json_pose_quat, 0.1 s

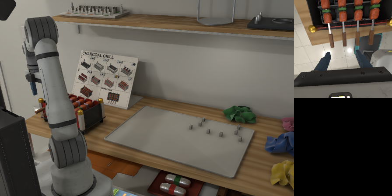R 257 446 1070, 0 1 -100, 11 -99 -1, 70. Base. Camera -457 -775 1638, 71 57 -42, 61 -79 -3
{"arm": {"position": [0.257, 0.446, 1.070], "rotation": [0.006, -0.999, -0.054, -0.001], "gripper": 0.070}, "base": [0.000, 0.000, 0.000]}

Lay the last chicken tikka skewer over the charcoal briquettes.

{"arm": {"position": [0.248, 0.426, 1.096], "rotation": [0.004, -0.999, -0.054, 0.000]}}
